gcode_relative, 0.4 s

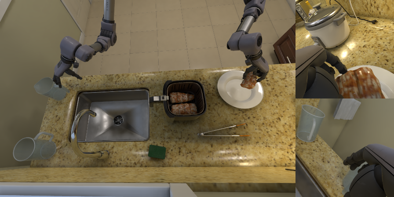R 573 -420 1120, 17 -3 -99, 55 -83 12, 96, tips 15 -12 123, 26 105 124, 5 106 125, -16 106 122, -40 102 103. L 414 580 1063, 21 -3 -98, -15 -99 0, 27, tips 14 -17 124, 23 -75 126, 5 -43 69, -11 -41 62, -27 -38 55. Base. Camera 876 148 1786, -35 -15 -92, -16 98 -9

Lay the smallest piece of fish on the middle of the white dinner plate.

T2 G91 G1 X-2.2 Y5.7 Z-68.0 A-0.1 B-0.4 C4.9 S13.2
T2 M100 (thumb) 0.0 1.1 0.0
T2 M100 (index) 0.0 -2.0 0.2
T2 M100 (middle) 0.0 0.0 1.7
T2 M100 (ring) 0.0 0.0 1.1
T2 M100 (little) 0.0 0.0 2.2
